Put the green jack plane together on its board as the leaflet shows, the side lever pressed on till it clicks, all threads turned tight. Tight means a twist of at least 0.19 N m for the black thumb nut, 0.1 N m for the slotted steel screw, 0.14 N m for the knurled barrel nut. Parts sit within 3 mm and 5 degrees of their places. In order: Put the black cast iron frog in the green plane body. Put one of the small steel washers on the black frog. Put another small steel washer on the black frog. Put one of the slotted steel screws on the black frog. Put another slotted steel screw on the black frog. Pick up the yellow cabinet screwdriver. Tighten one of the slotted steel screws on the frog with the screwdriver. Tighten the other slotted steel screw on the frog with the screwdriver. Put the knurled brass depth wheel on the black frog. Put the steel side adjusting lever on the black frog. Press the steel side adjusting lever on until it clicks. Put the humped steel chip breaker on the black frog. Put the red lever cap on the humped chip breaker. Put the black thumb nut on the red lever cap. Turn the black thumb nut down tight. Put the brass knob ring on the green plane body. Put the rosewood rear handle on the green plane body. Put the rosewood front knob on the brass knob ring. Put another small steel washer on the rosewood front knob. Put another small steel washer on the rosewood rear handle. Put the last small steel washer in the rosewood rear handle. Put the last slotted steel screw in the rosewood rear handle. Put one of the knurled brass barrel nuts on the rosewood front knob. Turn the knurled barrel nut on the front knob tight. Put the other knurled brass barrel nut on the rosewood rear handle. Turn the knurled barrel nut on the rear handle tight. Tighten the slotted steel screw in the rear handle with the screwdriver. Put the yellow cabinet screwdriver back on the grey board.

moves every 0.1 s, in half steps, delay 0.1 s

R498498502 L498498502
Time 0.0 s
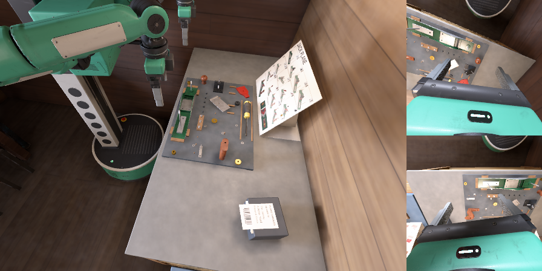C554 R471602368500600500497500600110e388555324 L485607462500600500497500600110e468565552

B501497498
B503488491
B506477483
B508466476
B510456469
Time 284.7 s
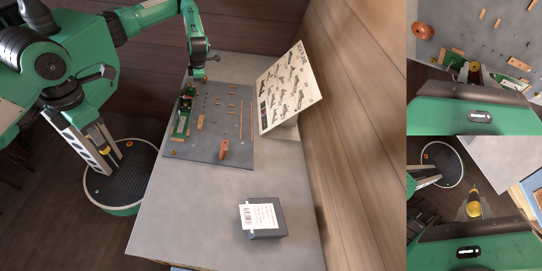C554 R437597317500600501579500438028e385575247 L497658441501600500512499401025e475592531

L468494554
L481496531
L493498515
hold
hold
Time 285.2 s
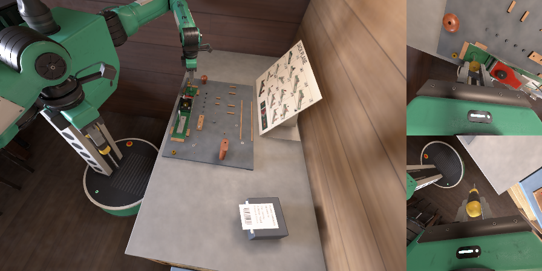C554 R437597317500600501579500438028e385575247 L490656454500600500512500401025e462594542

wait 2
L498500500
L498506500500500498500
L498508502
L498510502498500498500
L498510500
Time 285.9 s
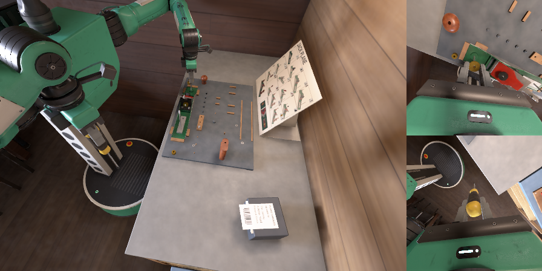C554 R437597317500600501579500438028e385575247 L490658454501600500512500401025e462595542

L498508500500500498500
L498508500
L498506500
hold
hold
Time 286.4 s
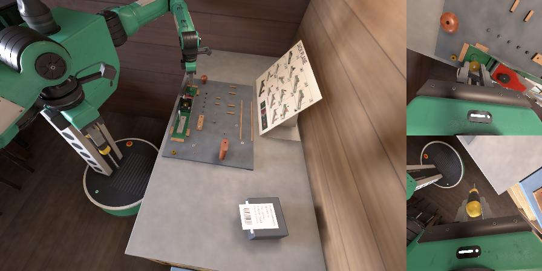C554 R437597317500600501579500438028e385575247 L490660454502600500512500401025e462595542

L498500502
L498506502
L498514500
L498528500
L498542500
L498544502
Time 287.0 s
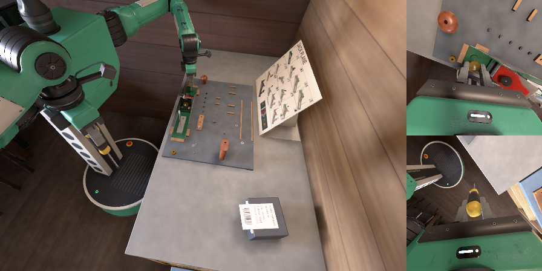C554 R437597317500600501579500438028e385575247 L490664454502600500512500401025e462596542

L500540502
L498528500
L498516500
L498506500
hold
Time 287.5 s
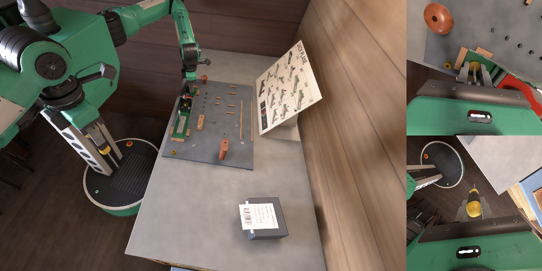C554 R437597317500600501579500438028e385575247 L490674454502600500512500401025e464599541

hold
L498498500
hold
hold
hold
L498498502500500500510
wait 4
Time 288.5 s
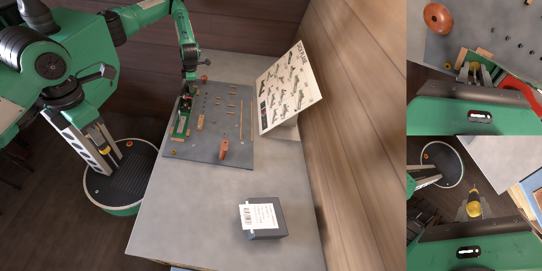C554 R437597317500600501579500438028e385575247 L490674454502600500512500401025e463599541

hold
L498496500
L498486500
L498470500
L498448502
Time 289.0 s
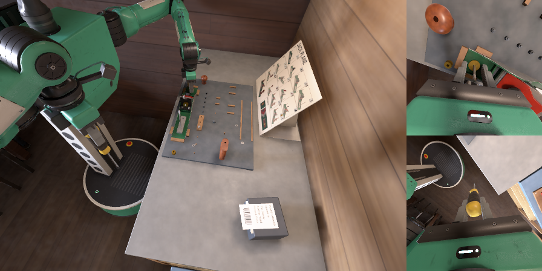C554 R437597317500600501579500438028e385575247 L490672454502600500512500401035e463599541

L498436502
L498436502
L499446496500498500500
L504460482500492500500
L512474462500484500500
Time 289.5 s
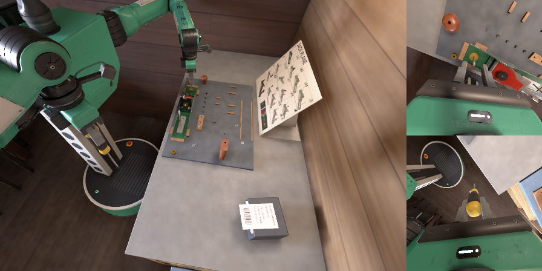C554 R437597317500600501579500438028e385575247 L490657453502600500513500401035e462596542

L522484435500476500500e568478441
L529492414500468500500e583474420
L535494397500462500500e588478405
L539492386498458500500e587484392
L540490384498458500500e576480386
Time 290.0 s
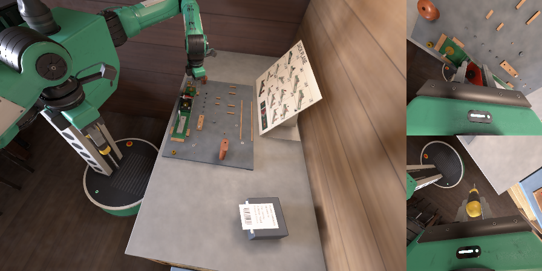C554 R437597317500600501579500438028e385575247 L498654431502600501541500409035e480590525

L538492383498458500500
L540490384498458500500
L540490384498456500500
L540492382498456500500
L540492384498458500500e531492378
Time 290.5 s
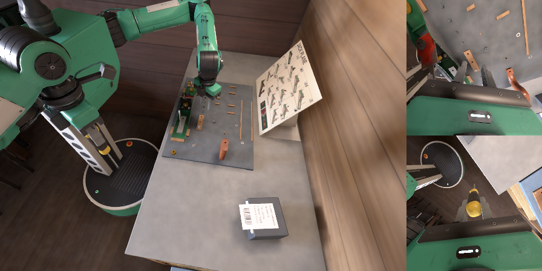C554 R437597317500600501579500438028e385575247 L510652399501600502574500433035e497587493

L542490384498456500500
L541490386498458500500
L541492386498458500500
L539494396498460498500e499502385
L531494413498466498500e493502400
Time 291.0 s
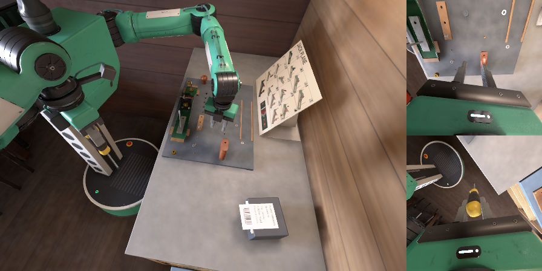C554 R437598317500600501579500438028e385575247 L522650367500600502595501468035e503586460

L525492432498474500500e491504420
L517496459498484500500
L511496480498490498500
L503498495
hold
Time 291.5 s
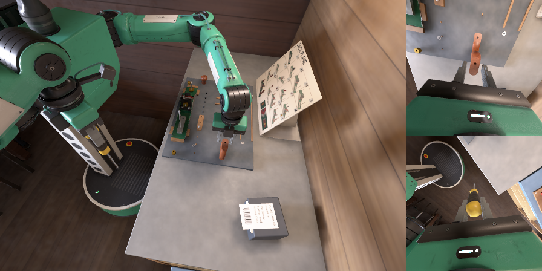C554 R437597317500600501579500438028e385574247 L527649353500600502599500486035e501586441

L500498502
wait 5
L499498504
hold
L499498504
hold
hold
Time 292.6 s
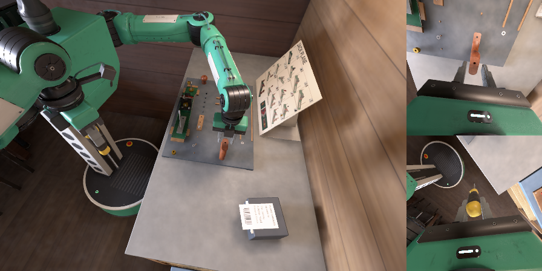C554 R437597317500600501579500438028e385574247 L527649353500600501599500486035e501586441

L499506504500500500505
L499514504
L499526504
L498534502
L498530502
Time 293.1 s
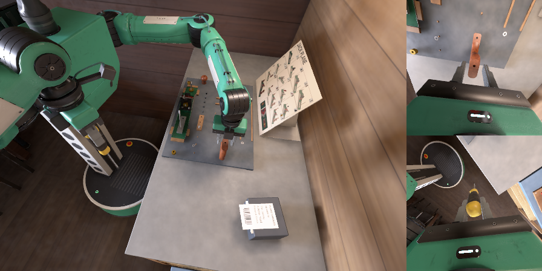C554 R437597317500600501579500438028e385574247 L528654353500600502599500486040e502588441

L500518502
L499508504
hold
hold
L498498502
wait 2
L497498503500500500460
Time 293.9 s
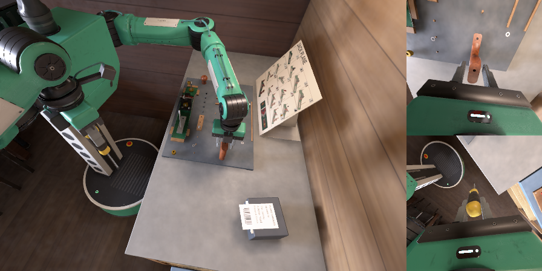C554 R437597317500600501579500438028e385574247 L528657353500600501599500486040e502591441

hold
hold
L500498502
hold
hold
L500496502
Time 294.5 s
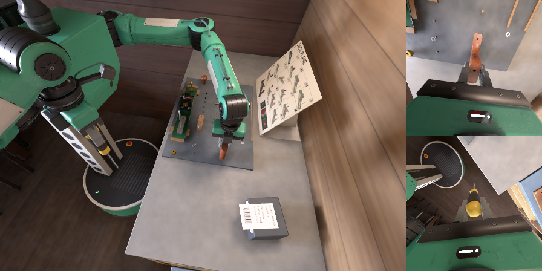C554 R437597317500600501579500438028e385574247 L528657353500600502599500486023e502591441

L500488502
L497474503
L497456503
L497442503e495466497
L492430508
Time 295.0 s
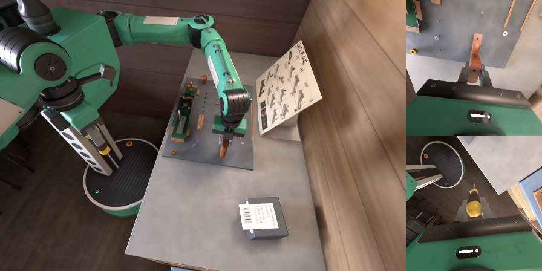C554 R437598317500600501579500438028e385574247 L527651353500600501599500486023e502589441

L482430515
L461444530
L438458548
L421468562e502472564
L411466569
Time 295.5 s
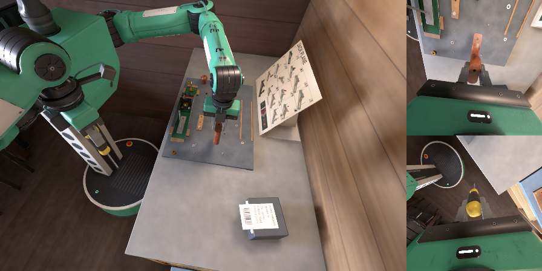C554 R437598317500600501579500438028e385575247 L517636360501600501599499486023e501580449

L407466570
L407468570
L409468570e491476561
L414468567e488474557
L426472557e489480543
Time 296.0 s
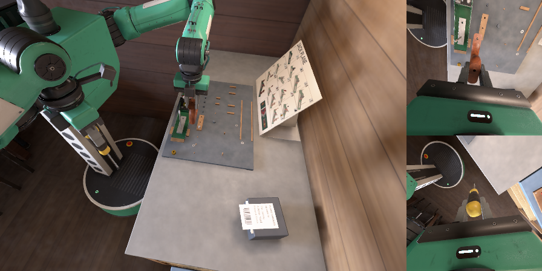C554 R437597317500600501579500438028e385574247 L493627378501600501599499486023e500572469

L441478546e491486533
L458486532
L475492519
L488494510
hold
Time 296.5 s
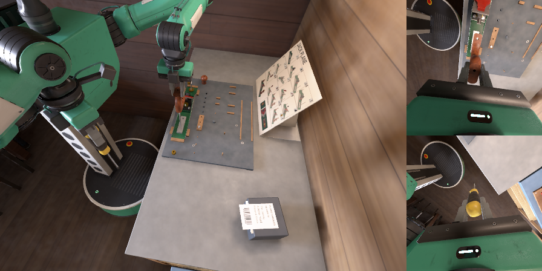C554 R437597317500600501579500438028e385575247 L481623387500600501599500486023e497568478

hold
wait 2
L500502502
L500506502500498500500
L500508500
L498510500
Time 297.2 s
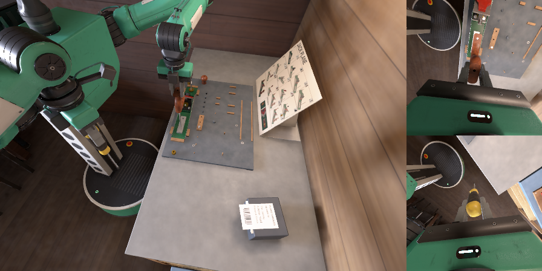C554 R437597317500600501579500438028e385574247 L481624387500600502599500486023e497568478

L498510502
L499508504
L499508504
L500508502
L498504502
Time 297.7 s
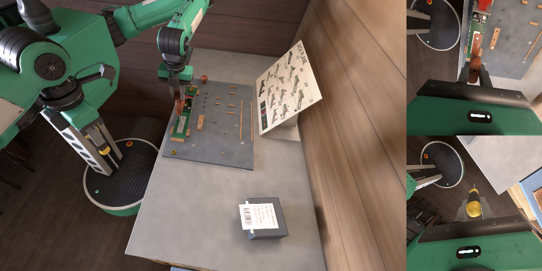C554 R437597317500600501579500438028e385575247 L481627387500600502599500486023e498570477

L498500502
hold
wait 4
L498498500
hold
hold
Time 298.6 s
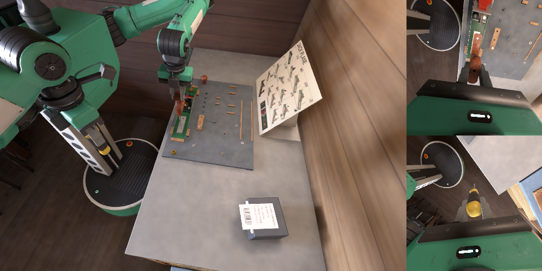C554 R437597317500600501579500438028e385575247 L481628387500600502599500486023e498570477

hold
L498508502
L498520502
L498540502
L498556502e509528498
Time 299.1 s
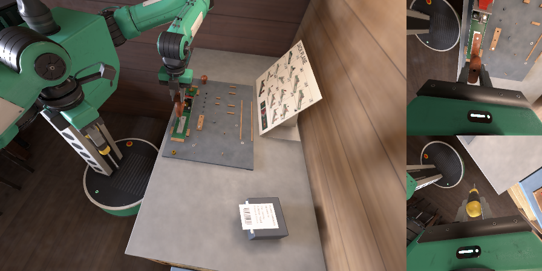C554 R437597317500600501579500438028e385575247 L481631387500600502599500487023e499571477

L500568502e509532496
L500570502e509536496
L498564502e508536492
L498556502e507530495
L498538502
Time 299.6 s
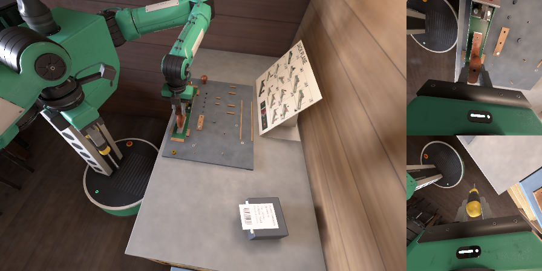C554 R437597317500600501579500438028e385574247 L481651387500600502599500486023e501581476

L498522502
L498508502
hold
hold
L500498502
hold
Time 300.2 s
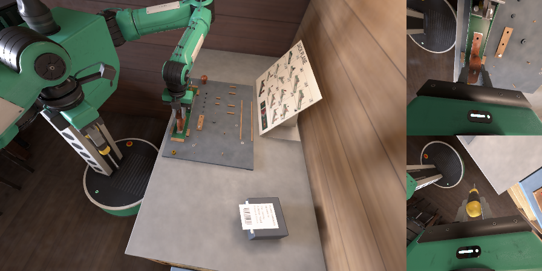C554 R437597317500600501579500438028e385574247 L481654387500600501599500486023e501583475

hold
L498498502
L498498502500500500529
hold
hold
hold
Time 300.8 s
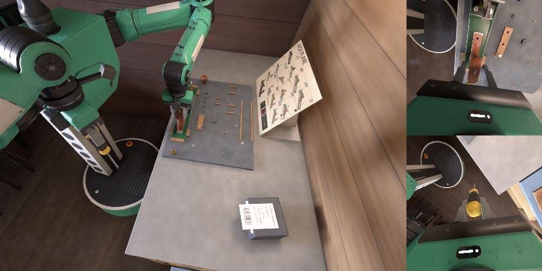C554 R437597317500600501579500438028e385575247 L481654387500600502599501486052e502583475

L500496502
L500486502
L497472503
L499454506
L504448519500506500500
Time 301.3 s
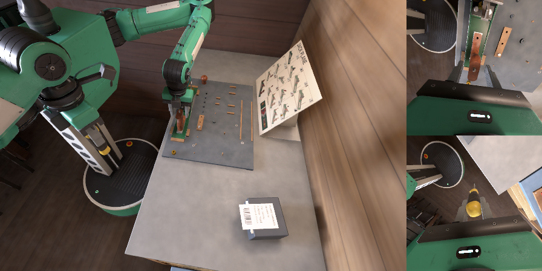C554 R437597317500600501579500438028e385575247 L481651387500600502599501486052e501582476

L512468546500514500500
L522490577500524500500
L531502601500532500500e473514607
L535506612500536500500e462516619
L534506616500538500500e452522618
